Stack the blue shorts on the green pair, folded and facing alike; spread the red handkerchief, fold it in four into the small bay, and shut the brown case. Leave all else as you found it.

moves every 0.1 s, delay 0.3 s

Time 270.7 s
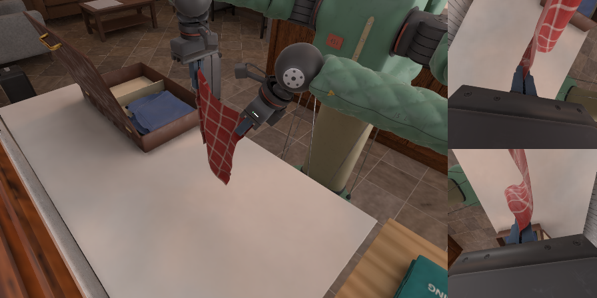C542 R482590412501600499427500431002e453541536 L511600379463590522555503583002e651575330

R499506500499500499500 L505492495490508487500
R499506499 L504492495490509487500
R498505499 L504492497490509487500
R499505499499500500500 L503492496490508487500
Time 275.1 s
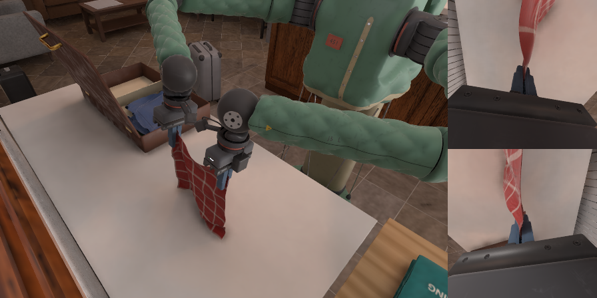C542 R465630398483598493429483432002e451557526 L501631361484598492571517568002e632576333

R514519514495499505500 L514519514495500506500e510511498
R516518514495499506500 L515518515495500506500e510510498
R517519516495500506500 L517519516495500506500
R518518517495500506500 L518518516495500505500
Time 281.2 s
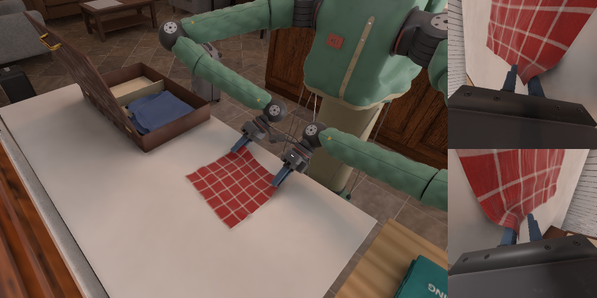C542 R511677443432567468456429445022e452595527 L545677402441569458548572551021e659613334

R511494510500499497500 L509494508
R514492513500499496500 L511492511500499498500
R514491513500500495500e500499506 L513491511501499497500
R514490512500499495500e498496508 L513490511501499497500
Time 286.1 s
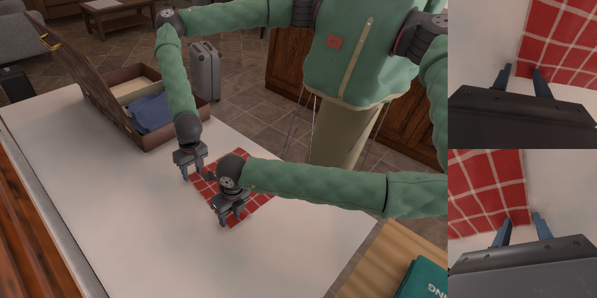C542 R474681414500600500422500438045e450587533 L506681370500600500578500562044e627601338

hold
L501501500
hold
R501500500500500500491 L502501501499500500491
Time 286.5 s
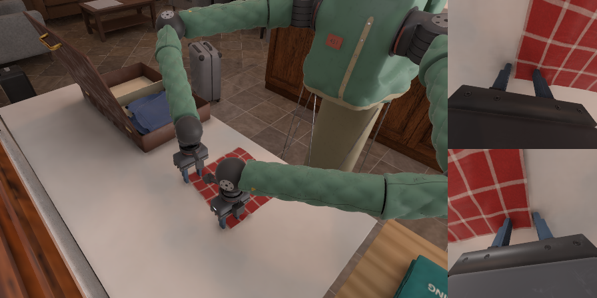C542 R474683414500600500422500438045e450588533 L506683369500600500578500562044e627602338

R502500501
hold
L501501500500500501500
hold
L501501500500500501497
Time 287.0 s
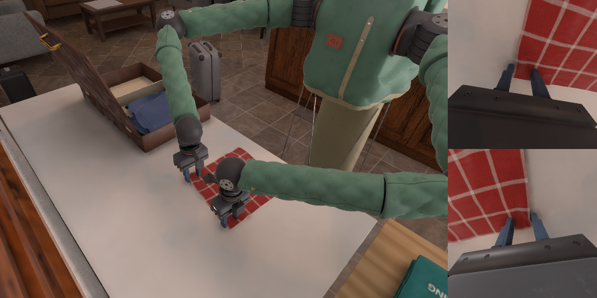C542 R474683415500600500422500438035e450588533 L506683370500600500578500562035e626602338

L501501500500500500496
hold
L501501500500500501503
hold
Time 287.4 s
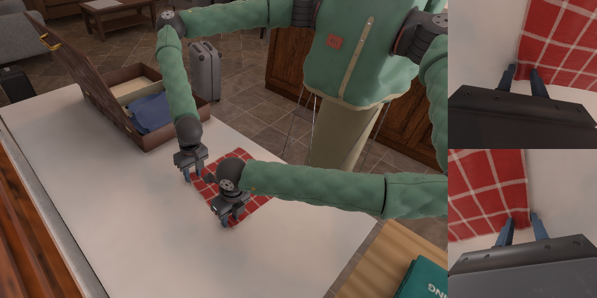C542 R474683415500600500422500438035e450588533 L506683370500600500578500562032e627602338

hold
hold
hold
hold
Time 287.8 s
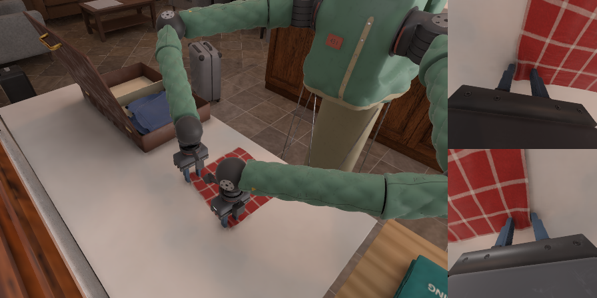C542 R474683414500600500422500438035e450588533 L506683370500600500578500562035e627602338

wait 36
R501500500500500500490 L502501501500500500490
hold
R502500501
hold
hold
R501500501500500500490 L501501500499500501492
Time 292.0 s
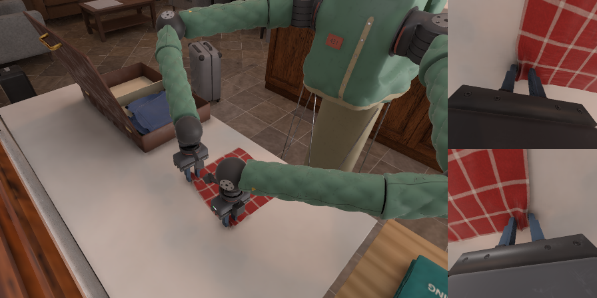C542 R474683414500600500422500438025e450588533 L507683370500600501578500562025e627602338

R501500501500500500490
L502501501
hold
hold
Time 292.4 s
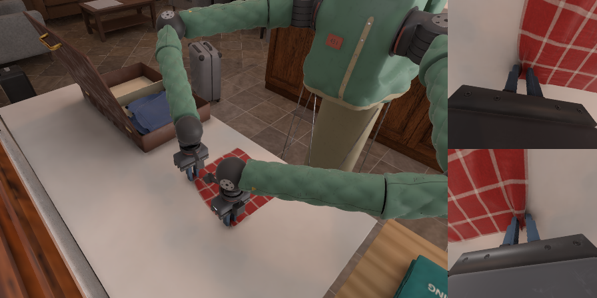C542 R474683415500600500422500438015e450588533 L507683370500600500578500562017e627602338

R501500501500500500495 L501502500500500500493
hold
L502502501
R501500500500500501497
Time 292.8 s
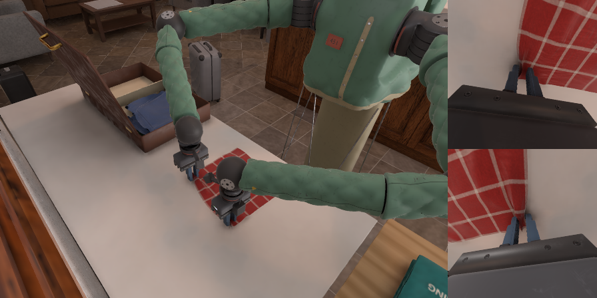C542 R474683415500600500422500438012e450588533 L507683370500600500578500562010e627602338

hold
R502500501499500500505
hold
R501500501500500500500
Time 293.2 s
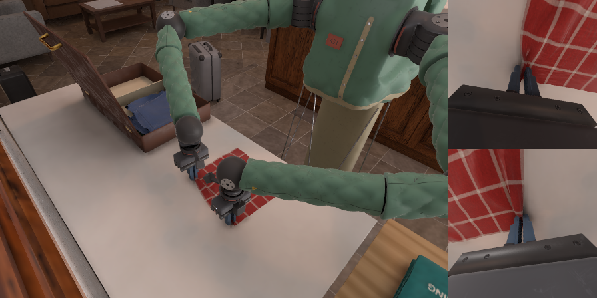C542 R474683415500600500422500438005e450588533 L507683370500600500578500562010e627602338

hold
hold
hold
hold
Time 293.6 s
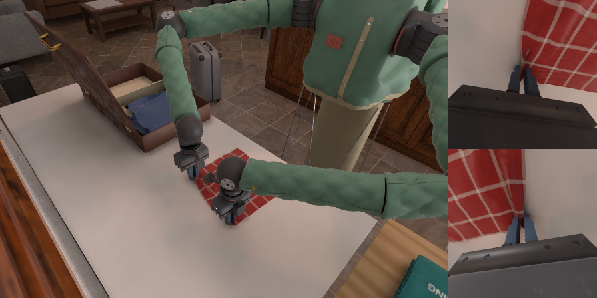C542 R474683415500600500422500438010e450588533 L507683370500600500578500562010e627602338

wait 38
R501500500500500500497 L501502500500500500497
hold
L502502501
R502500501
R502500501500500501495
hold
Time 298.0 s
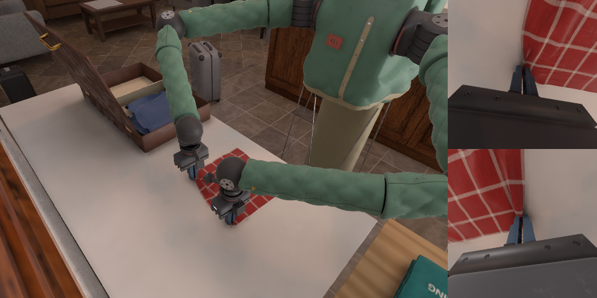C542 R474683415500600500422500438005e450588533 L507683370500600500578500562005e627602338

R501500501500500500500
hold
hold
hold
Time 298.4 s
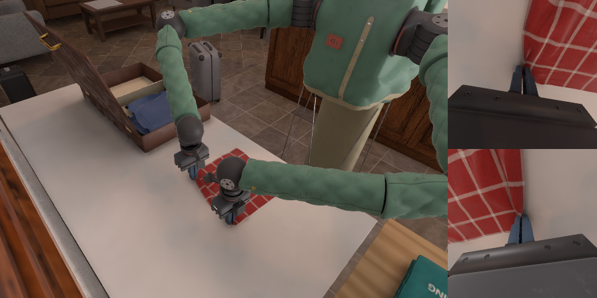C542 R474683415500600500422500438002e450588533 L507683370500600500578500562005e627602338

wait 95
R502500501 L503501501
hold
hold
R502499501
hold
L502500501
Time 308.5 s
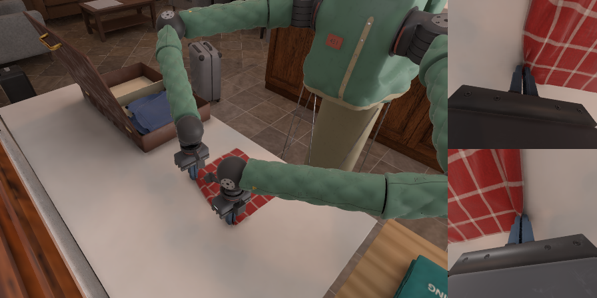C542 R475683415500600500422500438002e450588533 L507683370500600500578500562005e627602338

hold
L502500501500500500495
hold
L501500500
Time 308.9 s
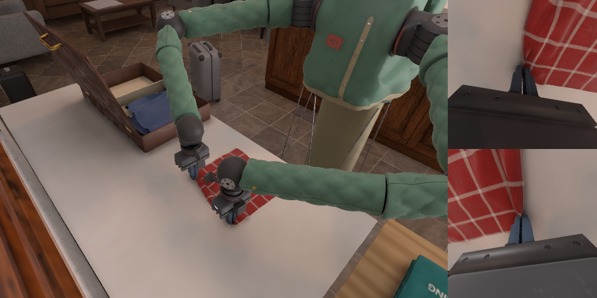C542 R475683415500600500422500438002e450588533 L507683370500600500578500562004e627602338

hold
hold
R501494501 L502495501
R502489501 L502490501
R503485502 L503486502
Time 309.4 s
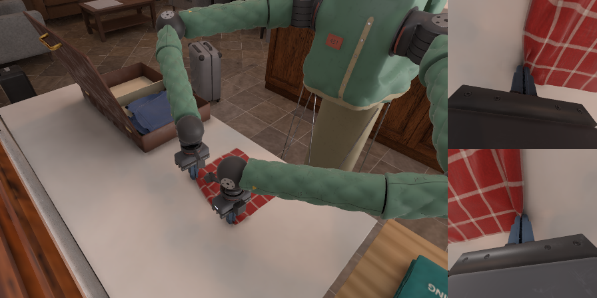C542 R475683415500600500422500438002e450588533 L507683370500600500578500562002e627602338

R504485503 L504485503
R505485503 L505484504
R506486504e500496497 L506485504
R507486505499500501500e500495498 L507485505500500501500
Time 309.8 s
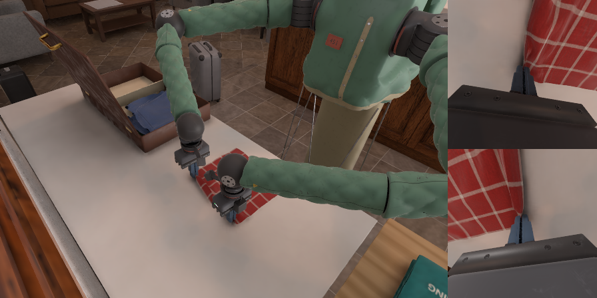C542 R475679416500600500422500438002e449586535 L508679371500600500578500562002e628600337

R509485507499500502500e499494503 L509484507499500502500
R512483509498500503500 L512482510498500503500
R514484511497500504500 L515482512497500504500
R515485511496500504500 L516484512496500505500
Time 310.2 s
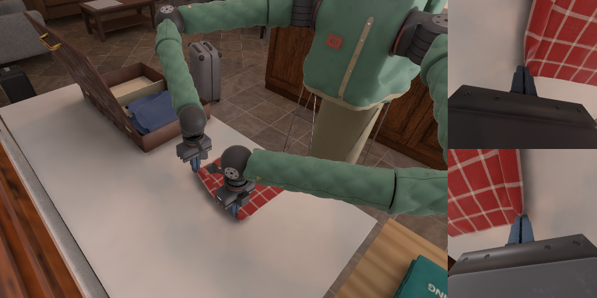C542 R477673417499600499422499438002e449583537 L510673373499600500578501562002e631597336

R515487512496500505500 L517487513496500505500e512495496
R516489512496500505500 L518490514497500505500e510495497
R517491513496500505500 L518490515497500505500e511497497
R518492514496500505500 L520491515496500505500
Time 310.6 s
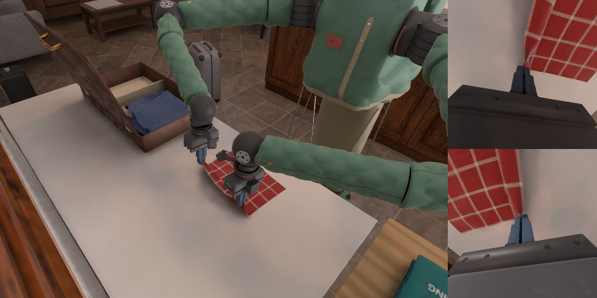C542 R483667422494600494422491438002e448580542 L516667377493600494578509562002e637595334

R519493515496500506500 L520492516495500505500
R520494515496500506500 L521494516495500506500
R519496515496500506500e500501503 L520496516495500506500
R519498515495500506500e500500503 L520498516495500506500
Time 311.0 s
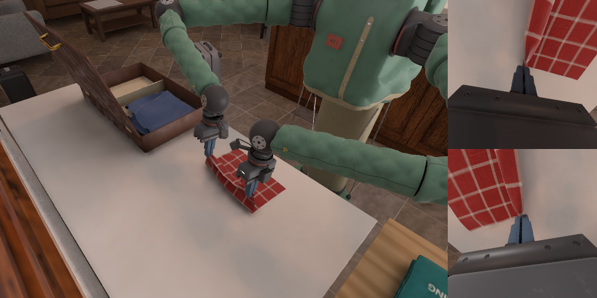C542 R490664427486598488423482439002e448579546 L523663383486598489577518561002e643593332

R519500515495500507500e500504502 L520500516495500506500
R519503515495500507500e500509502 L520503516495500507500
R518504515495500507500e501511500 L520504516495500507500
R517505514495500506500e501509499 L519506515495500506500
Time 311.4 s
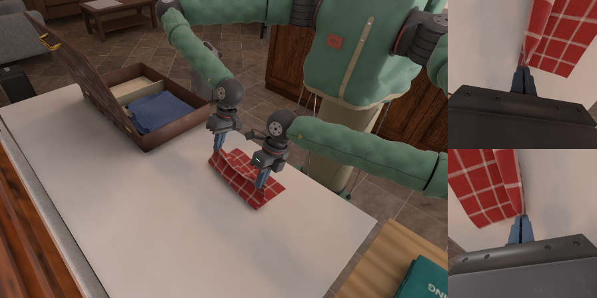C542 R497663434478596482425471440002e448579549 L531662390477596482575529560002e649594331

R516505512495500506500 L516506513496500506500
R514507510496500506500 L515507512496500506500
R513508510496500506500 L514509511496500505500
R511509509496500505500 L512509510496500505500
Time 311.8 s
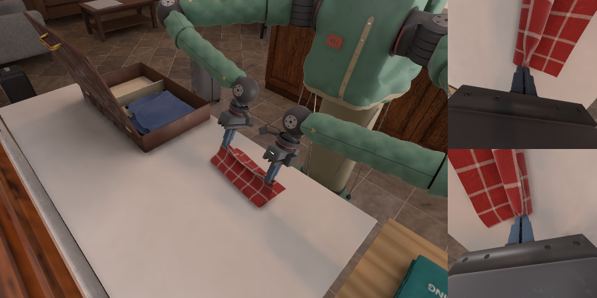C542 R504665439469592475428460443002e448583550 L539664396469592475572540557002e653598331

R511510508496500505500 L511510509496500505500
R509511507497500504500 L510512508496500505500
R508511506497500504500 L508513506496500504500
R506512505497500504500 L506513505497500503500
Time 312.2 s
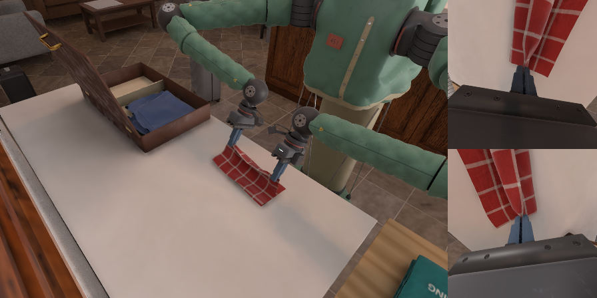C542 R509669443462587470431452446002e448588549 L544668400462588470568548555002e656603332

R505513504497500504500 L505512504498500503500
R503513503498500503500 L504513503498500503500e501508502
R502512502498500502500 L503513502498500503500
R502507501 L501508502
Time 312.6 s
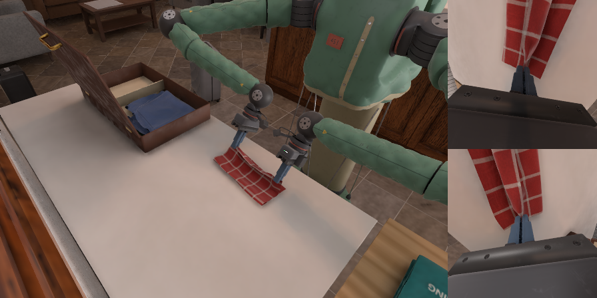C542 R512674445457584466434445448002e449593548 L547674403458584466566554552002e657608333

R501502501499500501500
L501499501
hold
hold
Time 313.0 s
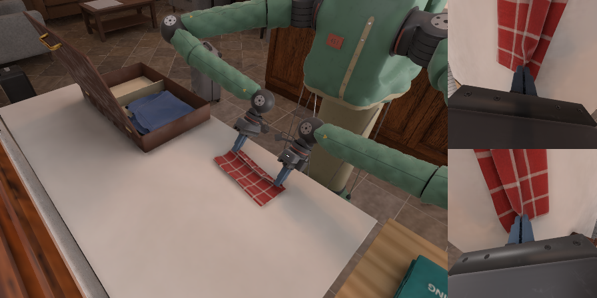C542 R512678446455582464436443449002e450596548 L547678404455582465564557551002e657610334

hold
R498488497502500498500e498488498 L496488496501500499500
R494478494503500496500e497479500 L491477493502500497500
R491474492504500495500 L488472491503500495500
R490477493504500495500 L488475491504500495500
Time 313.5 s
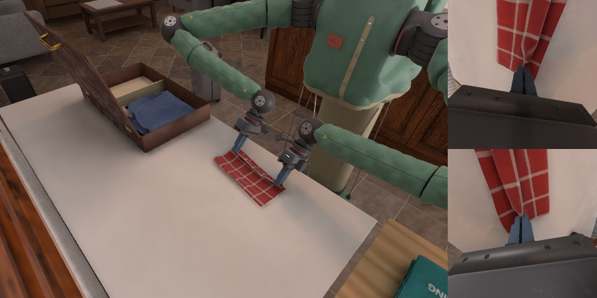C542 R512678446455582464436443449002e449595547 L548678403455582465564557552002e657609333

R490480492504500495500 L487479490504500495500
R490484491504500495500 L487484489504500495500
R487488490504500494500 L485488487505500494500
R484490488505500494500 L482490485505500493500
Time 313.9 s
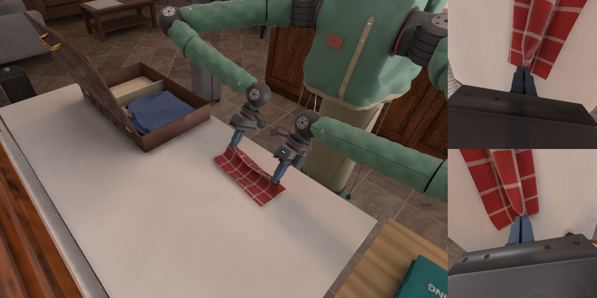C542 R508669443461587469432451446002e448586549 L542668399461587469567550554002e655601332

R482492487506500493500e499488496 L480492484506500493500e486487500
R482493485506500492500e499488495 L478493483506500493500
R482493485505500492500 L479494483506500493500
R484494487505500493500 L481495485505500493500
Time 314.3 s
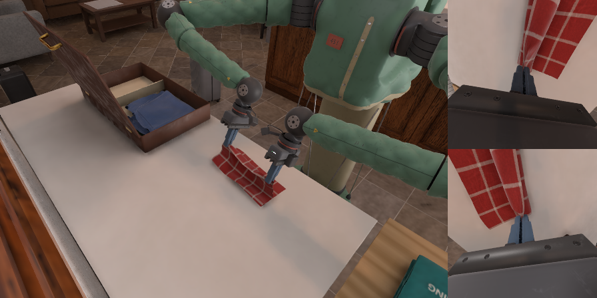C542 R502664438469592476428460443002e448581549 L535664393469592475572540557002e651596331

R488496491504500495500 L487496489504500495500
R493497494502500497500 L492496493502500497500
R499498499 L499498498
R504500503499500502500 L504501503499500502500
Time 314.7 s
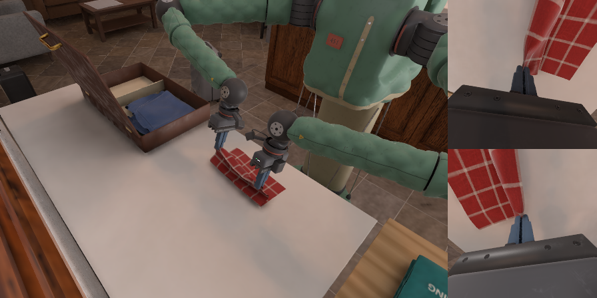C542 R495663432479596483424473440002e448578548 L527662387479596483575527560002e645593332

R508503506497500504500 L508504506497500504500
R511506507496500505500 L511506509496500505500
R513508509496500506500 L514508511495500506500
R514509510495500507500 L516510511495500506500
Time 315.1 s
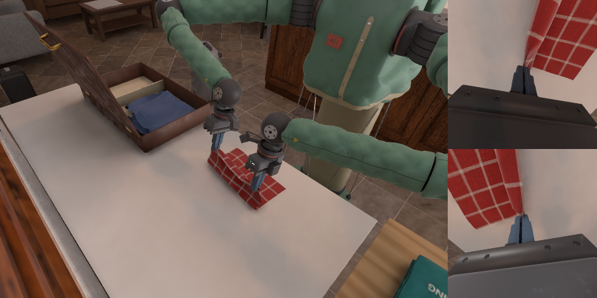C542 R494663432479596483424473440002e448579549 L526663386479596484575527560002e646593332

R514508510495500507500e500509498 L515510511495500506500
R513508510495500506500e501509497 L514509511495500506500
R512509510496500506500 L513509510496500506500
R512510510496500505500 L513510510496500505500
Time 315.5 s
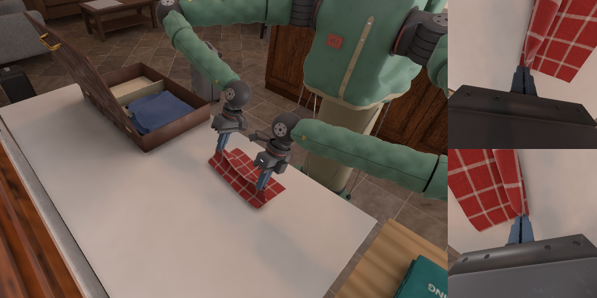C542 R499666435471593477427462443002e448582549 L532666390471593477572537558002e650597332

R512510509496500505500 L512510509496500505500
R511510508496500505500 L512510509496500505500
R512512509496500505500 L512512509496500505500e504511502
R511511509496500505500 L512512510496500505500
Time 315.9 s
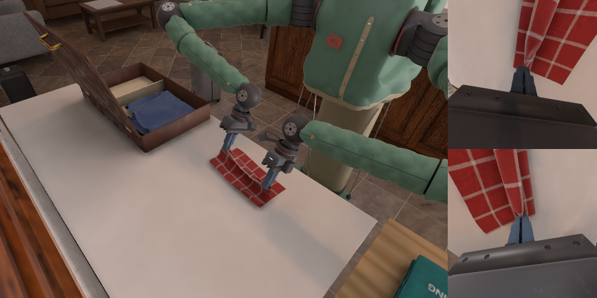C542 R504670439464589471431454445002e448587549 L536671394464589471569546555002e653602332

R511512509497500505500 L512512510496500505500
R511512508497500505500 L511512508497500504500
R508508505 L507507506498501503500
hold
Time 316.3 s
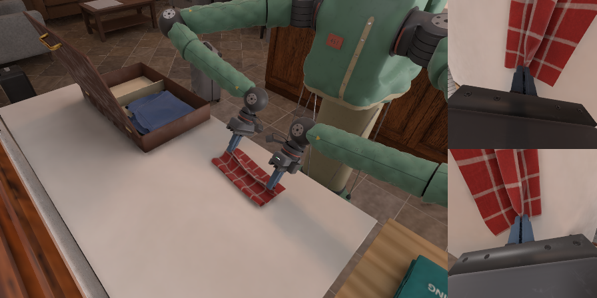C542 R508676443458584466434446448002e449593548 L541676398458584466566554553002e655607333

hold
hold
hold
L502499501
